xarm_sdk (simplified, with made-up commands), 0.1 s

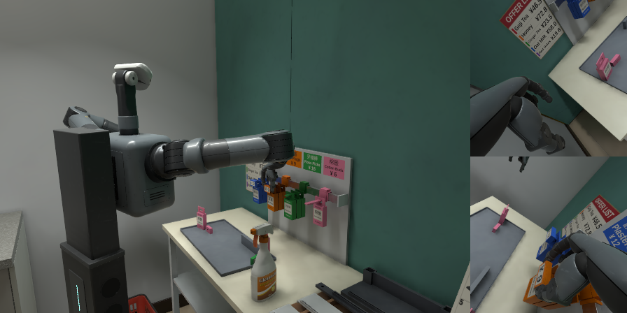R 606 -177 268, 3 3 -100, 49 87 4, 24, tips 16 17 124, 26 71 125, 6 45 64, -14 43 56. L 501 419 242, 5 8 -100, -86 50 0, 43, tips 16 -6 124, 27 -87 125, 6 -44 75, -13 -40 66. Base. Camera -526 -975 667, 74 65 -18, 66 -75 -2
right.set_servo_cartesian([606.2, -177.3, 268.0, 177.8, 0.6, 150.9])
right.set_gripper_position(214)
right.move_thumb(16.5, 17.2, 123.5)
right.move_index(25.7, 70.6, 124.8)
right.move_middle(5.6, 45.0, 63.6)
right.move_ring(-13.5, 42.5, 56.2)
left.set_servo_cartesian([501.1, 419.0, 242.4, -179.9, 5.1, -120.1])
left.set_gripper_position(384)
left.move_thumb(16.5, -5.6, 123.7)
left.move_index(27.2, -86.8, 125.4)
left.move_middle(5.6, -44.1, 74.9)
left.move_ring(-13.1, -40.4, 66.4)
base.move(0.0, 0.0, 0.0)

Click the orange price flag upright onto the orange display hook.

right.set_servo_cartesian([604.8, -175.6, 267.8, 177.4, 0.5, 150.9])
right.set_gripper_position(81)
right.move_thumb(20.4, 45.6, 116.7)
right.move_index(23.7, 43.8, 115.6)
right.move_middle(5.6, 45.1, 63.6)
right.move_ring(-13.4, 42.4, 56.4)
left.set_servo_cartesian([501.4, 418.9, 242.1, -179.9, 5.1, -120.1])
left.set_gripper_position(388)
left.move_thumb(16.5, -5.7, 123.7)
left.move_index(27.4, -87.2, 125.3)
left.move_middle(5.6, -44.1, 75.0)
left.move_ring(-13.3, -40.4, 66.1)
